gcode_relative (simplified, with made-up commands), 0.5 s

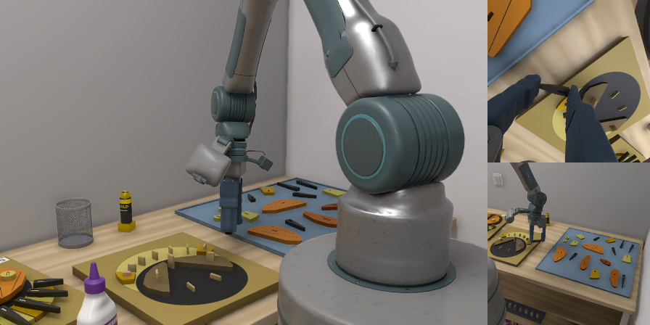R 463 34 76, -13 10 -99, -78 60 17, 48. Base. Camera -499 519 472, 86 -46 -24, -47 -88 0

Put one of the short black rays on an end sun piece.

G91 G1 X4.1 Y43.1 Z-12.8 A0.0 B0.0 C2.5 S39.3
